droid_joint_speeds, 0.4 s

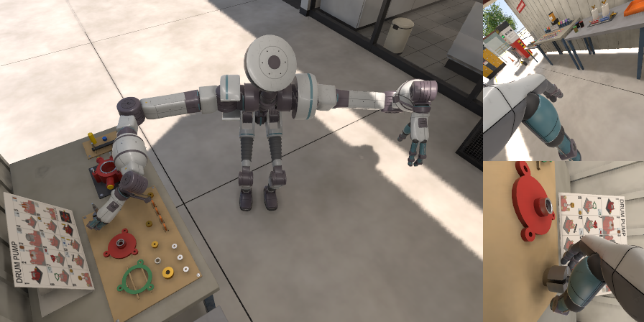R joints 124 83 -90 101 33 -85 30, 673 -763 50, -29 -65 -70, 91 -42 1, 79, tips 21 8 153, 34 107 155, 9 108 155. L joints 9 78 71 118 88 -97 17, 508 568 259, 0 0 -100, -100 0 0, 119, tips 21 14 152, 30 -130 154, 6 -130 154. Torso joints 271. Base. Camera 1401 -158 1230, -66 1 -75, 2 100 0

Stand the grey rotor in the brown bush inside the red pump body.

[0.06, 0.05, 0.14, -0.03, 0.23, 0.04, -0.09, 0.34, 0.001, 0.002, 0.000, 0.000, 0.000, 0.000, 0.000, 0.000, 0.000, 0.00, 0.00, 0.00, 0.00, 0.00, 0.00, 0.00, 0.00, 0.000, 0.000, 0.000, 0.000, 0.000, 0.000, 0.000, 0.000, 0.000, 0.000, 0.000, 0.000, 0.000]
